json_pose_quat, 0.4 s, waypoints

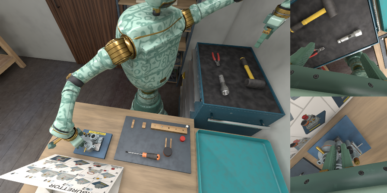R 134 -617 110, 0 0 -100, -98 -18 0, 13. L 458 361 476, 0 0 -100, 0 -100 0, 110. Base. Camera 554 -514 867, -45 39 -80, 66 75 0
{"right": {"position": [0.134, -0.617, 0.110], "rotation": [0.002, 0.769, -0.640, 0.000], "gripper": 0.013}, "left": {"position": [0.458, 0.361, 0.476], "rotation": [0.001, 1.000, 0.001, 0.001], "gripper": 0.110}, "base": [0.000, 0.000, 0.000]}

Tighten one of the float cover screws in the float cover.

{"right": {"rotation": [0.001, 0.963, -0.268, 0.001]}}
